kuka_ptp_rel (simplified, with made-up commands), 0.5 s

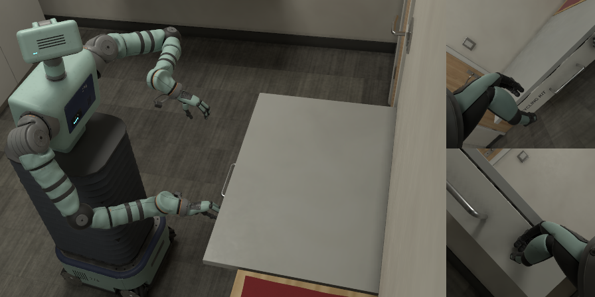R joints 34 20 -43 75 -37 -33 91, 608 -77 698, 59 14 -79, 77 19 61, 10, tips 12 28 104, 18 51 105, 4 49 105. L joints 46 65 -46 141 59 -111 116, 447 207 893, 20 3 -98, -97 -10 -20, 48, tips 13 -9 104, 18 -70 105, 4 -69 105. Torso joints 202. Base. Camera 1182 -1141 2320, -30 62 -73, 94 34 -10

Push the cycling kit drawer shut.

R: PTP_REL {A1 -1.09, A2 -0.25, A3 0.61, A4 0.69, A5 -1.32, A6 -0.23, A7 0.45}
R: GRIP(21.2)
L: PTP_REL {A1 0.06, A2 -0.05, A3 -0.02, A4 0.00, A5 0.06, A6 -0.11, A7 0.04}
L: GRIP(48.3)
